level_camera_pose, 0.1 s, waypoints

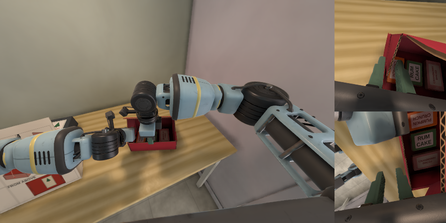R -67 394 262, -2 100 0, -3 0 100, 22. L -189 432 337, -2 64 77, 100 -1 3, 20. Base. Camera 574, 0 68 73, 100 0 0
R483598316498600500497500600022 L453608334498564577600499503020 B500500500

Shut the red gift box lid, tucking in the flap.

R483599316498600500497500600022 L453606333498565576600499504020
